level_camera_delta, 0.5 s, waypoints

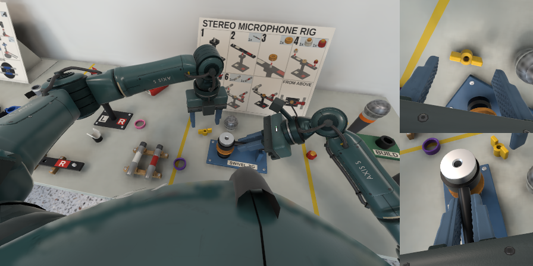R 124 423 278, -74 66 14, 19 0 98, 14. L 18 430 372, 0 100 0, 99 0 15, 68. Base. Head 13 53. Camera 494, 0 80 60, 100 0 0

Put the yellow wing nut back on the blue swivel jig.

R500512500500500500486 L500500500500500500500 B500500500 E499500
